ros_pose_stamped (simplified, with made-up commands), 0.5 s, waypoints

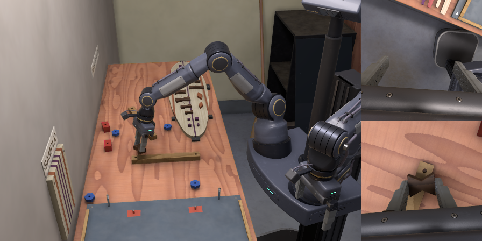R 596 -295 82, 24 3 -97, 15 -99 1, 43. L 299 434 309, 0 0 -100, 0 -100 0, 110. Base. Camera 852 1043 1080, -26 -80 -54, -95 32 -2
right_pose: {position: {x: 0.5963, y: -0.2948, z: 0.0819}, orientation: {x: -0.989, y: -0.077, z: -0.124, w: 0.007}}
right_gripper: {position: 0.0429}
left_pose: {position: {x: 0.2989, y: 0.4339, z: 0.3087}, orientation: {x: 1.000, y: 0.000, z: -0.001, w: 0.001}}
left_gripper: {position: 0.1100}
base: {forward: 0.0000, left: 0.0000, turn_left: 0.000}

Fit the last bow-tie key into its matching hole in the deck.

right_pose: {position: {x: 0.4935, y: -0.4577, z: 0.0819}, orientation: {x: -0.966, y: 0.228, z: -0.120, w: -0.028}}
right_gripper: {position: 0.0320}
left_pose: {position: {x: 0.2989, y: 0.4335, z: 0.3087}, orientation: {x: 1.000, y: 0.000, z: -0.001, w: 0.001}}
base: {forward: 0.0000, left: -0.0001, turn_left: 0.000}
